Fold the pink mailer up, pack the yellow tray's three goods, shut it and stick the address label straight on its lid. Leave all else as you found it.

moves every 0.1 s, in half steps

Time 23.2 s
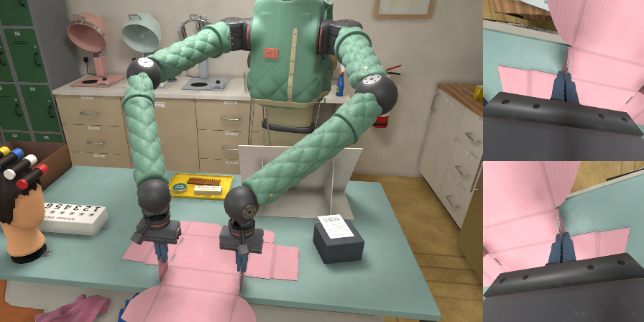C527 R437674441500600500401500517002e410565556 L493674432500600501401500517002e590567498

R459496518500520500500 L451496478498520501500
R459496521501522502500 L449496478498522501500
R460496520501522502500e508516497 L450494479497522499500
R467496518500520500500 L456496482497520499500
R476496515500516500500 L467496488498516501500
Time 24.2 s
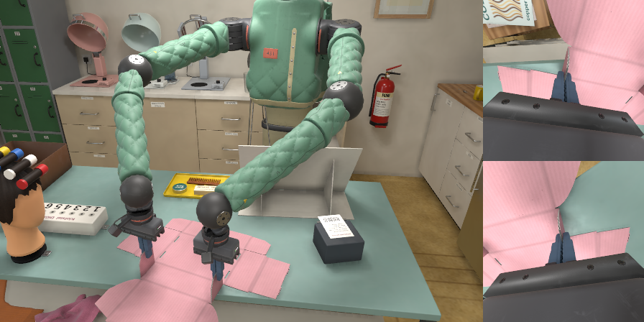C527 R424674446500600499408501539002e402563561 L477674424500600500408500539002e569572502

R502496503501500502520 L502496503500502500520
hold
L504496502
hold
R503492501500500500500 L504492502
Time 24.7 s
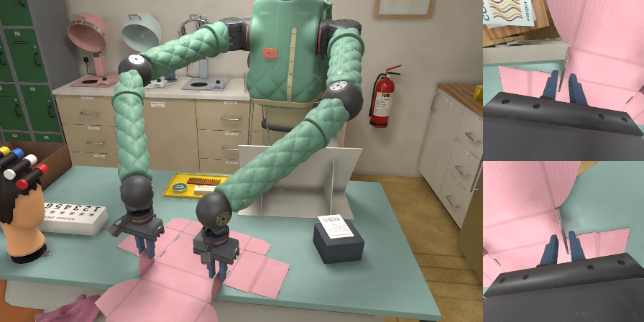C527 R424674447500600500408500539022e402563561 L477674424500600500408500540022e569572502

R503480501 L504482502
R504466502500500500506 L504468502498500501504
R509452506499494498500 L508452505e479490501
R515450512496484498516 L515446509499500498497
R533468522489450497500e491496508 L539464525500502496500
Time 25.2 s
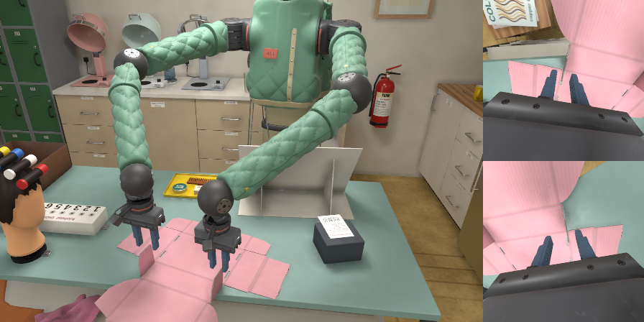C527 R426665448501600497405502530044e399558563 L479665425501600499408501540024e574566500

R554496535482416494516e483514515 L567490541499502494494
R566512542479398492500e477534524 L588506547497504492500
R571514543479394492515e480542524 L591510552497504492497
R571514546479394492500e485548518 L590514555499504491500
R570514544479396489515e490552518 L588514554500504493500
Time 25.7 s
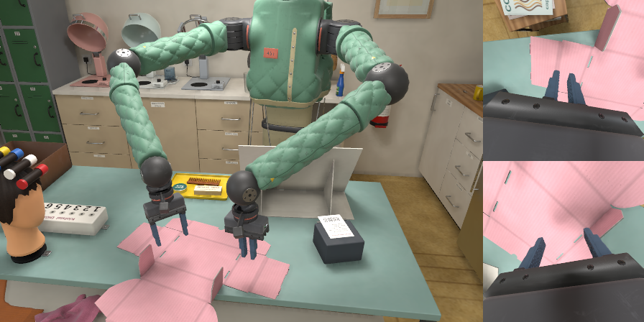C527 R443669458516598486419505441085e389560572 L501667438508600497410508543017e596558497

R564522543479398489500e497560514 L581514563500504493500
R555528539480408491500e505564509 L570514572
R537544526488444496500e518560496 L559516581
R521558515494478499500e528556485 L554518584
R509552506 L540514569
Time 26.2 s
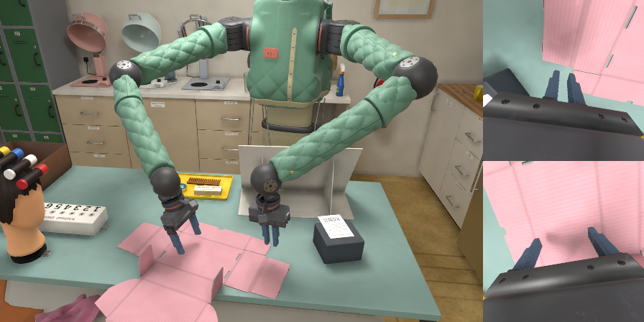C527 R453680465528595488461500408090e387571576 L517672458510599496411510544017e615555497

R502542503500500500500 L532510551
R501526502 L517504527
R501516502 L506500513
R499508503
R499510503
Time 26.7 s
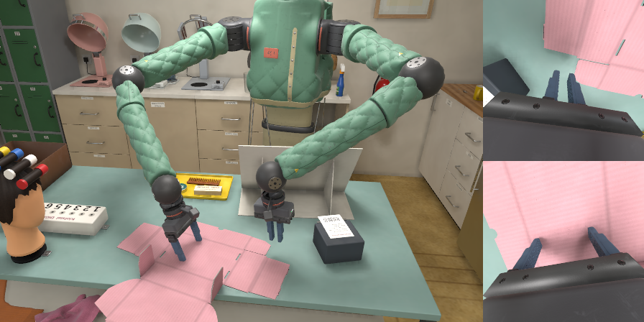C527 R453685465529595488461500408090e389576576 L520673462510599497411510544017e620555498

R499514503
R499516503 L501498502
hold
hold
hold
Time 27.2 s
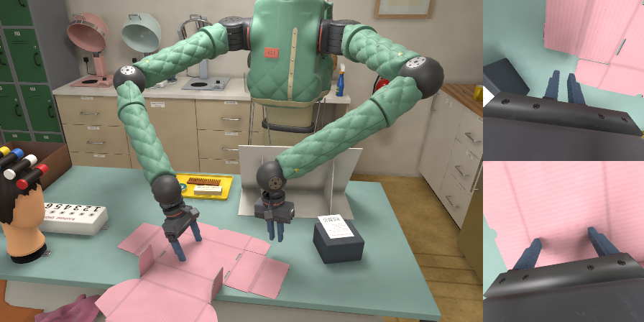C527 R453685465529595488461500408090e390576576 L520673463510599497411510544017e620555498

hold
L499520503
L498542504
L497554507e469540500
L496546505e472534501
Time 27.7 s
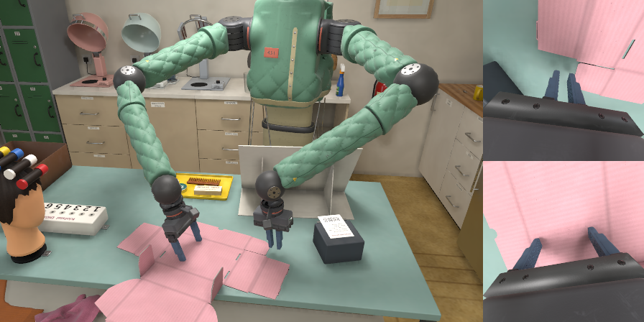C527 R453685465529595488461500408090e390576576 L519682463510599497411510544017e618560498

L498532504e477528500
L502520503
L500508500
L499506503
L498502504
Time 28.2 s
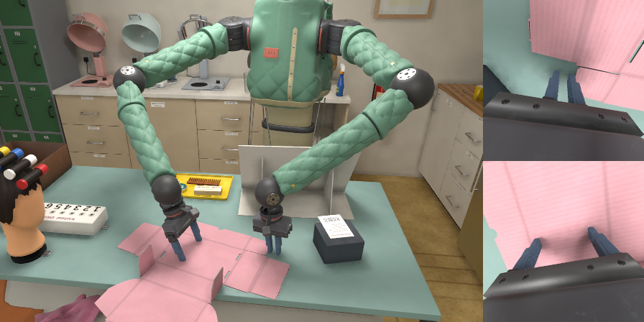C527 R453685465529595488461500408090e390576576 L519687463510599497411510544016e616563498

L495498503
L491498505
L491498505497498499500
L493494504485500507500
L495492503473500514500
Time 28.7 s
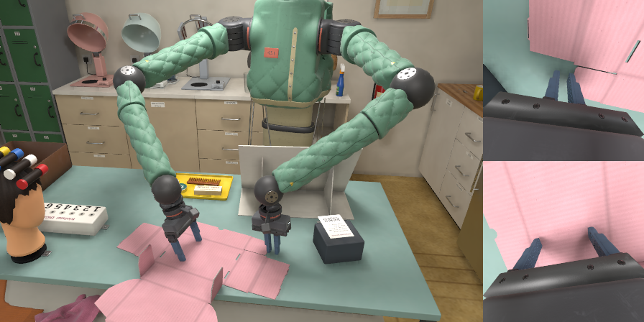C527 R453685465529595488461500408090e390576575 L518686464509599493410511543016e616563498

L498490504468502520500e527492502
L497490507469500522500e528498504
R502516503 L497492507478492521500e528516506
L498494508490484518500e523522507
L498486508498488515500
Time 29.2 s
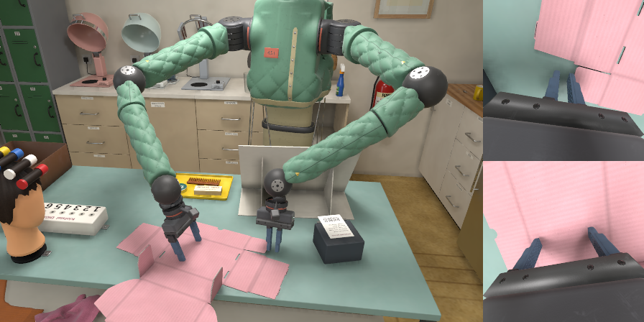C527 R453685465529595488461500408090e390576576 L518685464494595470407505535016e625562499

L495476508502498511500
L491468508506504510500
L486466508510504513500
L483466511511506517500
L480468510512506519500
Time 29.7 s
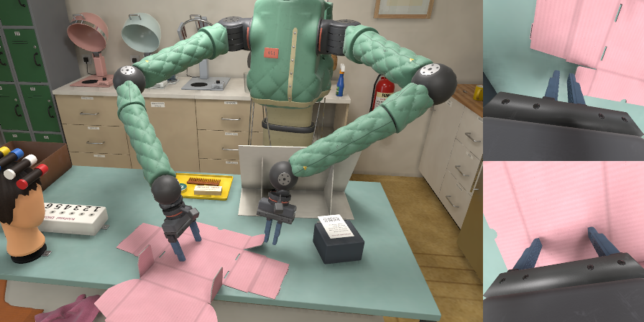C527 R453685465528595488462500408090e390576575 L515677465481595476407491537016e632561501

L475474513513508520500e508502502
L472478512512510519500
L469484514512510512500
L465488515510506501500
L459490518509504492500
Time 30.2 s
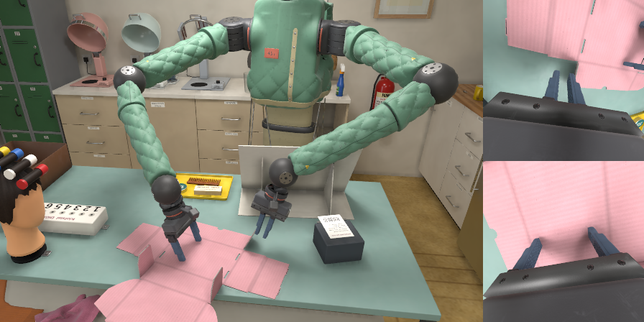C527 R453685465528595488462500408090e390577576 L507673469472595488411479541017e632560501

L458490519510504489500
L456496520510502489500
L458502519510500489500e430508489
L461510517510498489500e428510490
L464514518510500489500
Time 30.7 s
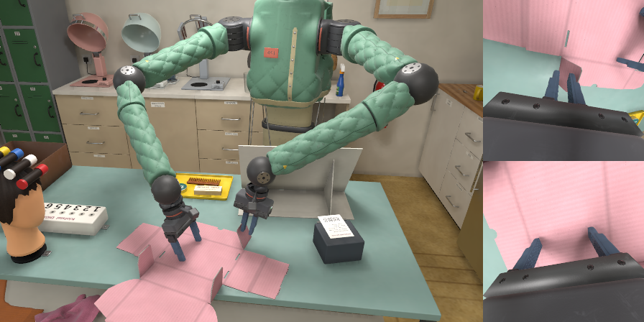C527 R453685465529595488461500408090e390576575 L496674473481598497410484540017e618560498

L470522516511500491500
L472524512509500492500
L479528511506500491500
L483526511505500492500
L490522506
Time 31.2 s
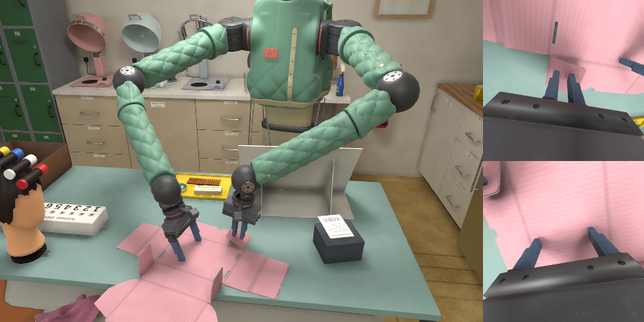C527 R453685465529595488461500408090e390576575 L490681476489599504409488539017e606565498

L493520504
L498516504499500498500
L499510503
L501504502499500498500
hold
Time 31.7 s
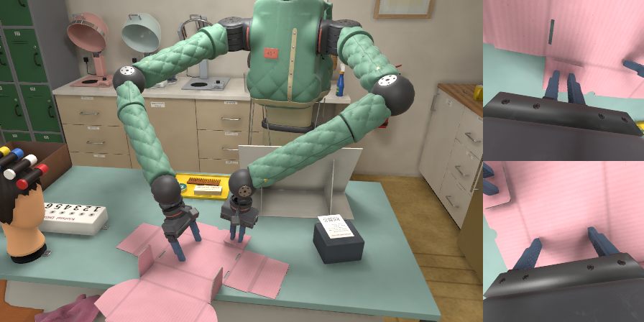C527 R453685465529595488461500408090e390576576 L489685476490599504409489539017e603568498

hold
hold
L508478497e494490499
L517458494499500498500
L532444487498500497500
L544448484499498494500
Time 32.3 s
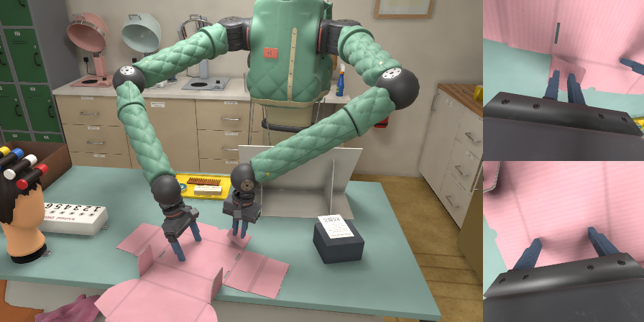C527 R453685465529595488461500408090e390576575 L492678475491600503408491539017e606562497

L546460483497498492500
L540472485499500494500
R502508503 L535462481500502496500e512482500
R502496503 L525448475498506497515e509474499
R497478507 L492456472495534503500e490488499
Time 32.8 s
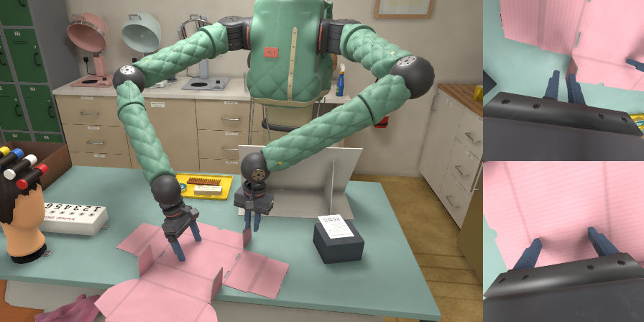C527 R453685465529595488461500408090e390576576 L502667469496600501409496540025e613553497

R489454509 L456478475491568512526e473518498
R480426510e485470507 L435494479490588518500e458536497
R479418515500500500495e482466509 L433510483490596518519e454552502
R474416516501506502500e483462511 L433510483488594519500e450554503
R473436521504516502500e486472511 L437518485488592519500e448564504
